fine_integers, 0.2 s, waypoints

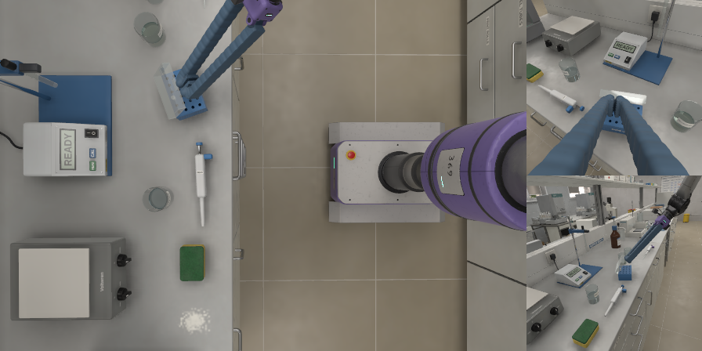R 830 -214 135, 59 40 -70, 45 -88 -13, 0. Camera 670 3 1028, -2 1 -100, -100 0 2
82975,-21440,13466,-25927,-5551,-10332,0

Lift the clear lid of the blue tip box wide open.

84369,-20897,14281,-25919,-5553,-10368,36
